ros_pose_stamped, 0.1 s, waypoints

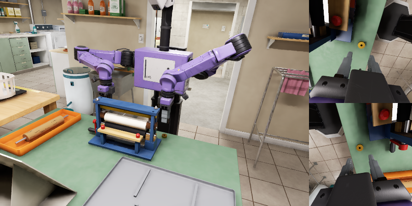R 370 -211 128, 0 -1 -100, 100 6 -1, 43. L 352 138 122, 0 0 -100, -100 -5 0, 43. Base. Camera 1193 381 586, -86 -32 -40, -37 93 6
right_pose: {position: {x: 0.3695, y: -0.2106, z: 0.1281}, orientation: {x: 0.686, y: 0.727, z: -0.004, w: 0.000}}
right_gripper: {position: 0.0430}
left_pose: {position: {x: 0.3516, y: 0.1379, z: 0.1222}, orientation: {x: -0.726, y: 0.688, z: 0.001, w: 0.001}}
left_gripper: {position: 0.0430}
base: {forward: 0.0000, left: 0.0000, turn_left: 0.000}

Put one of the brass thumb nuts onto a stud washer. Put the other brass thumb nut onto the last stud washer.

right_pose: {position: {x: 0.3642, y: -0.2119, z: 0.0682}, orientation: {x: 0.687, y: 0.726, z: -0.001, w: 0.000}}
left_pose: {position: {x: 0.3484, y: 0.1386, z: 0.0677}, orientation: {x: -0.725, y: 0.688, z: 0.000, w: 0.001}}
base: {forward: -0.0001, left: 0.0000, turn_left: 0.001}
